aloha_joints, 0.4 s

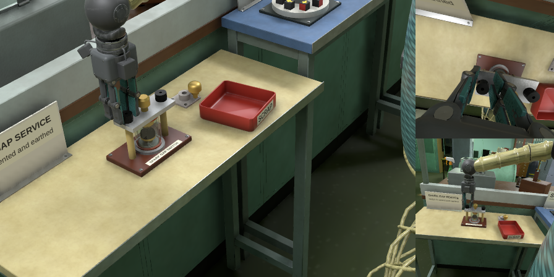R joints 104 10 68 88 105 71 92, 746 154 134, 0 1 -100, -33 -94 -1, 30. Torso joints 677. Base. Camera 11 1174 918, 38 -72 -58, -90 -43 -6
[1.809, 0.169, 1.190, 1.530, 1.830, 1.244, 1.612, 0.27, 0.677, 0.000, 0.000, 0.000]

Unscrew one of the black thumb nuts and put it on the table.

[1.815, 0.172, 1.187, 1.535, 1.834, 1.240, 1.654, 0.00, 0.677, 0.000, 0.000, 0.000]
